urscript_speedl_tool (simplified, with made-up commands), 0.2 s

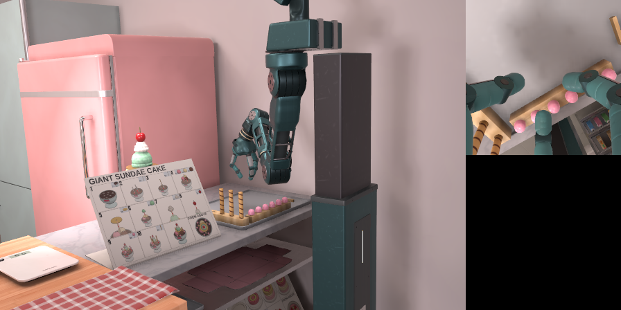R 44 401 1910, 9 99 12, 97 -6 -23, 44, tips 0 -30 152, 27 15 153, -26 15 152. Base. Camera 563, -1 16 99, 100 4 0

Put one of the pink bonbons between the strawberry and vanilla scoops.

speedl(in_tool([0.044, 0.198, 0.128, -0.16, 0.07, 0.06]), a=5)
rq_move(179)
set_thumb([0.000, 0.000, 0.000])
set_index([0.000, 0.000, 0.000])
set_middle([0.000, 0.000, 0.000])
set_base([0.000, 0.000, 0.00])
